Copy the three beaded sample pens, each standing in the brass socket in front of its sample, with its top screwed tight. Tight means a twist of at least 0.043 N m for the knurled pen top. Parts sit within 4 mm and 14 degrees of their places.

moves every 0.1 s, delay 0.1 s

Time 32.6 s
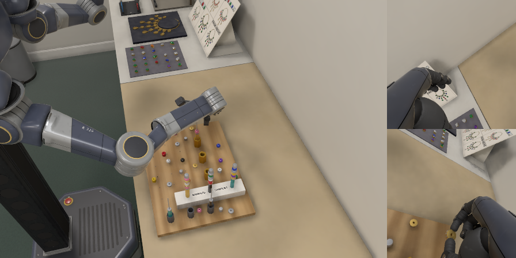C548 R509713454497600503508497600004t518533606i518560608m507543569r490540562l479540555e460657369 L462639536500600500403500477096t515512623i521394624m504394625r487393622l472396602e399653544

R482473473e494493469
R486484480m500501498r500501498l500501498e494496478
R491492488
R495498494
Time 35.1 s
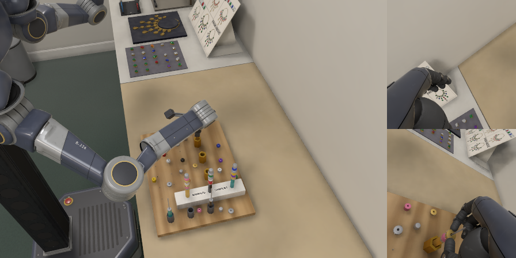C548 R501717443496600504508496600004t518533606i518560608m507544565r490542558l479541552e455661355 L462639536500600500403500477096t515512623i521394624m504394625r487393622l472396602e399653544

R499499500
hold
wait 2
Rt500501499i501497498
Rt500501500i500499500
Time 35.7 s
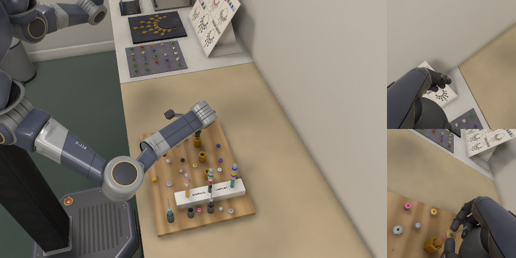C548 R501717443497600504508496600004t518533606i518560608m507544565r490542558l479541552e455662355 L462639536500600500403500477096t515512623i521394624m504394625r487393622l472396602e399653544

Rt500499500i500501500
Rt500497501i500502500
Rt500496500i500504500
Rt500496500
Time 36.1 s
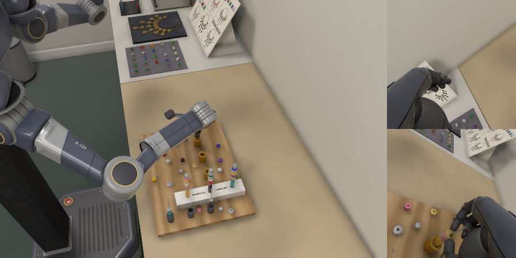C548 R501717443497600504508496600007t518531607i518561608m507544565r490542558l479541552e455662355 L462639536500600500403500477096t515512623i521394624m504394625r487393622l472396602e399653544

Ri499504500m500499504r500499502l500499502
Rm500500506r500497503
R499498499m500500506r500499506l500498505
R499493499m500500506
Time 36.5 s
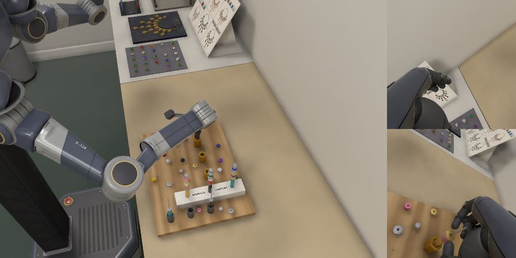C548 R501717443497600504508496600012t518528606i517566608m507544570r490539561l479540555e455662355 L462639536500600500403500477096t515512623i521394624m504394625r487393622l472396602e399653544

R499485499t499500500l500500503
R499474499r500500502l500500502
R500467498500502500500r500500502e505483495
R501470494500508500500l500500502e503484491
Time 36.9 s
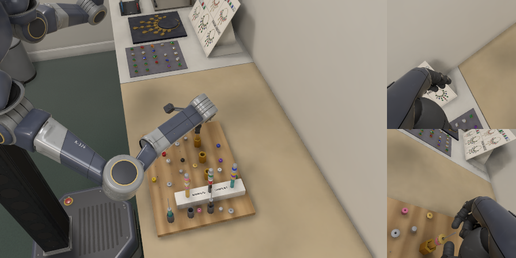C548 R502708443497600504508496600012t517528606i517566608m507543574r490540564l478539558e456659354 L462639536500600500403500477096t515512623i521394624m504394625r487393622l472396602e399653544

R505480489500516500500e498488485
R509495482500527500500
R512509476500536500500
R513518474500540500500
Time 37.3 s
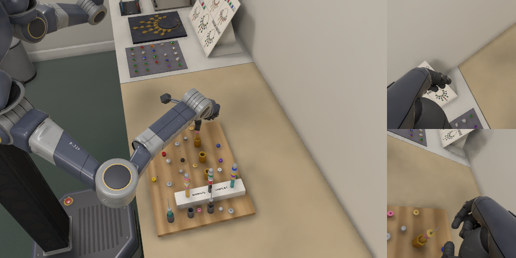C548 R505703437498600504540497592012t517528606i517566608m507543574r490540565l478539560e455654347 L462639536500600500403500477096t515512623i521394624m504394625r487393622l472396602e399653544

R514522474500542500500
R514523474500544500500
R514524474500545500500e495517503
R515525472500546500500e497521511
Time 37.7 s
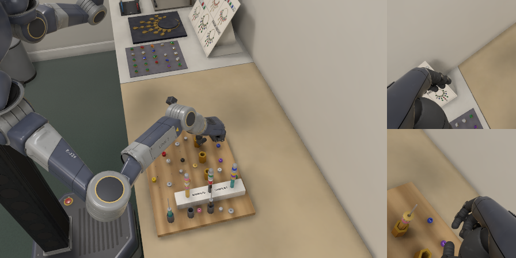C548 R512712425501600505587497548012t517528606i517566608m507543574r490540565l478539560e450657341 L462639536500600500403500477096t515512623i521394624m504394625r487393622l472396602e399653544

R516526471500548500500e499523519
R514527474500543500500e502520523
R510527480499534500500e503516524
R505523487499522500500e502512519
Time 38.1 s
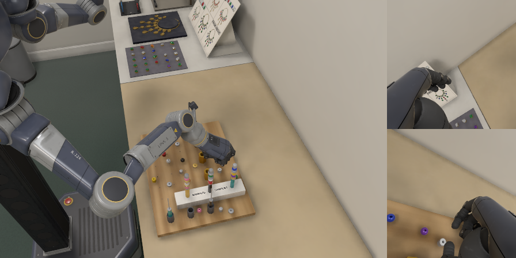C548 R519724414503600504599497485012t517528606i517566608m507543574r490540565l478539560e449666347 L462639536500600500403500477096t515512623i521394624m504394625r487393622l472396602e399653544

R501519495e500508511
R499512499
hold
hold
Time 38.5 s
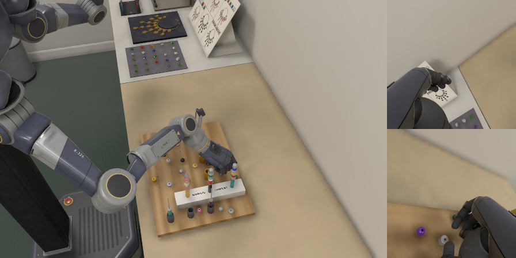C548 R520731412504600503596497472012t517528606i517566608m507543574r490540565l478539560e449670352 L462639536500600500403500477096t515512623i521394624m504394625r487393622l472396602e399653544

R499504499499501500500
R499508499
R498513500
R498516499
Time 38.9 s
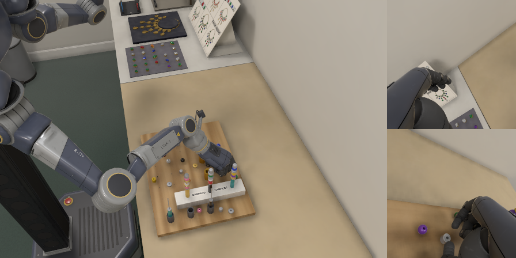C548 R520735412504600502596497471012t517528606i517566608m507543574r490540565l478539560e448671353 L462639536500600500403500477096t515512623i521394624m504394625r487393622l472396602e399653544

R498514499
R499509499
R500504499
hold
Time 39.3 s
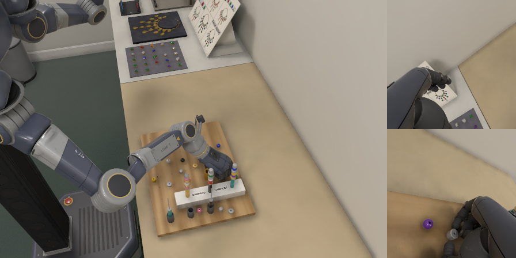C548 R520739412504600502596497471012t517528606i517566608m507543574r490540565l478539560e448673354 L462639536500600500403500477096t515512623i521394624m504394625r487393622l472396602e399653544

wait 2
Rt501505501i501495500
hold
Ri500495500
Ri500495500
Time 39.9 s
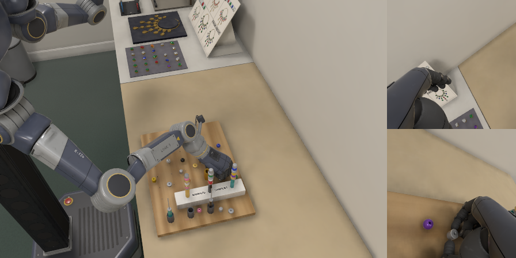C548 R520739412504600502596497471007t517531606i518563608m507543574r490540565l478539560e448673354 L462639536500600500403500477096t515512623i521394624m504394625r487393622l472396602e399653544

R499499499i500495500
R499494499i500497500
R498484501t500499498i501498498e505492498
R496471504t500502497i501497497m500500497r500500497l501500497e507488497
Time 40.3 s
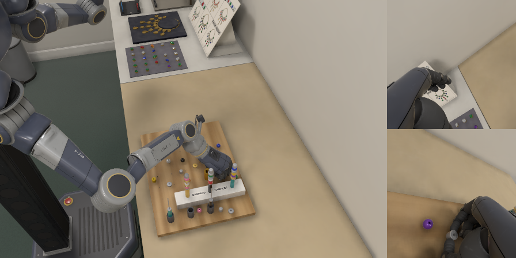C548 R520738412504600502596497471004t518532607i518559609m507543574r490540565l478539560e448673354 L462639536500600500403500477096t515512623i521394624m504394625r487393622l472396602e399653544

R491461513e509487501
R484454525t500504499i500496499m500500497e513486509
R478453535m500500497r500500497l500500498e516485517
R474456542m500500497l500500498e517485526
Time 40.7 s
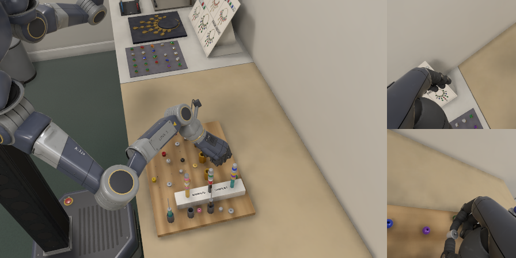C548 R516722418504600502596497471003t518533605i519558607m507543571r490540563l479540557e451667354 L462639536500600500403500477096t515512623i521394624m504394625r487393622l472396602e399653544

R473461544m500500497r500500497l500500498e516486532
R475465540m500500497r500501497l500501498e514487533
R480473532e511488528
R486483521m500501498l500501498
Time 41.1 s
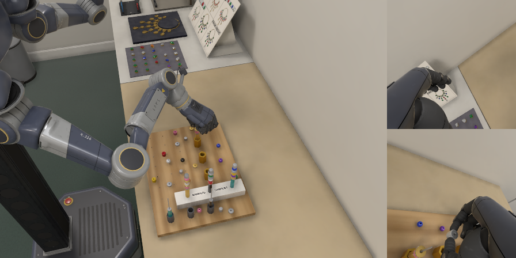C548 R505704436504600502596496471003t518533606i518558608m507544567r491540560l479540554e458661366 L462639536500600500403500477096t515512623i521394624m504394625r487393622l472396602e399653544

R492490510m500501498r499501499
hold
hold
hold
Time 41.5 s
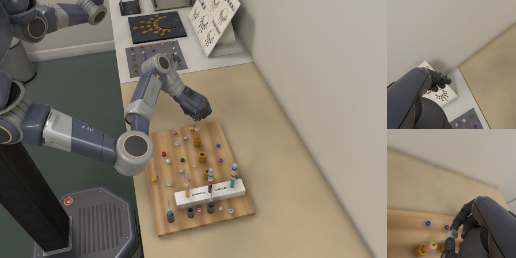C548 R501699442504600502596497471003t518533606i518558608m507545565r490541558l478541553e460659372 L462639536500600500403500477096t515512623i521394624m504394625r487393622l472396602e399653544

hold
R499505499
R498511498
R498512498
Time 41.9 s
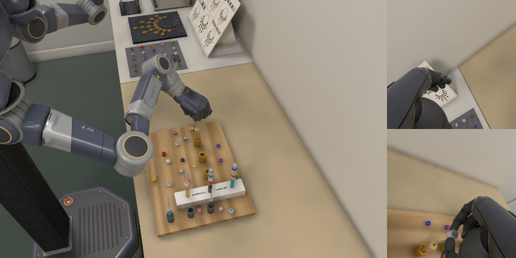C548 R501700442504600502596497471003t518533606i518558608m507545564r490542558l478541553e459659371 L462639536500600500403500477096t515512623i521394624m504394625r487393622l472396602e399653544

R499511498
R499510499
R499510499
R499515499
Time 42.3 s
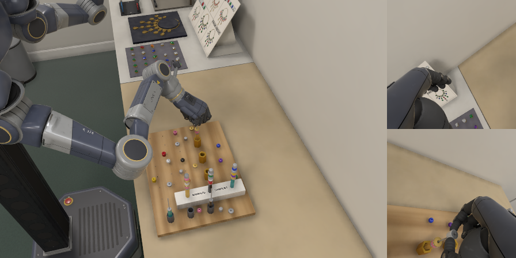C548 R501706442504600502596497471003t518533606i518558608m507545564r490542558l478541553e458662371 L462639536500600500403500477096t515512623i521394624m504394625r487393622l472396602e399653544

R500520499
R500518499e498505501
R499512499
R499505499
